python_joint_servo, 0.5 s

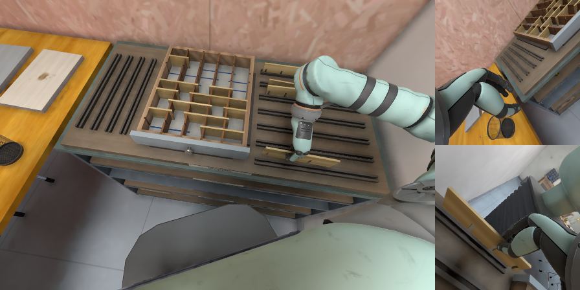R joints 26 72 -30 123 148 -124 -61, 269 -289 115, 1 0 -100, -91 42 -1, 1, tips 14 31 104, 19 44 106, 3 45 105. L joints 26 120 -39 123 122 -28 -3, 403 389 229, 0 0 -100, -90 43 0, 25, tips 13 -20 104, 18 -58 105, 3 -58 105. Torso joints 242. Base. Camera 123 -19 587, 42 -15 -89, -27 -96 4
right.servo_j([0.448, 1.257, -0.526, 2.154, 2.582, -2.156, -1.071])
right.gripper.move(0.001)
right.move_thumb(0.014, 0.031, 0.104)
right.move_index(0.019, 0.044, 0.106)
right.move_middle(0.003, 0.045, 0.105)
left.servo_j([0.462, 2.102, -0.672, 2.144, 2.134, -0.483, -0.054])
left.gripper.move(0.025)
left.move_thumb(0.013, -0.020, 0.104)
left.move_index(0.018, -0.058, 0.105)
left.move_middle(0.003, -0.058, 0.105)
torso.move(0.242)
base.move(0.000, 0.000, 0.000)

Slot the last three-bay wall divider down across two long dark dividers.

right.servo_j([0.585, 1.264, -0.462, 2.041, 2.607, -1.942, -0.812])
right.gripper.move(0.000)
right.move_thumb(0.016, 0.048, 0.097)
right.move_index(0.017, 0.033, 0.101)
right.move_middle(0.003, 0.039, 0.102)
left.servo_j([0.461, 2.101, -0.671, 2.144, 2.132, -0.483, -0.052])
left.gripper.move(0.026)
